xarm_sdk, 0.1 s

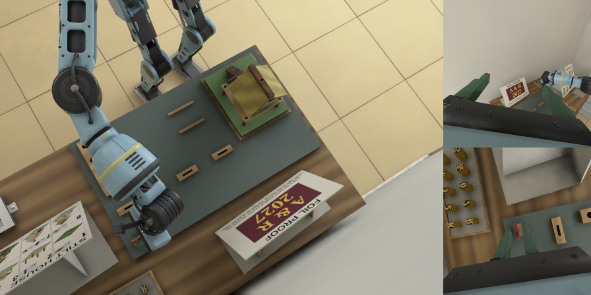R 554 -594 61, -8 -37 -93, -97 23 -1, 22. L 460 44 522, 65 -75 -15, -76 -62 -19, 110. Base. Camera 725 -606 1310, -15 25 -96, 70 71 8
right.set_servo_cartesian([553.9, -594.3, 61.3, -179.5, -22.3, -103.2])
right.set_gripper_position(173)
left.set_servo_cartesian([460.1, 44.0, 521.8, -127.2, -76.1, -102.9])
left.set_gripper_position(850)
base.move(0.0, 0.0, 0.0)

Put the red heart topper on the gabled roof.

right.set_servo_cartesian([553.4, -597.3, 49.3, -179.5, -22.1, -103.2])
left.set_servo_cartesian([460.5, 44.3, 522.0, -127.2, -76.1, -102.9])
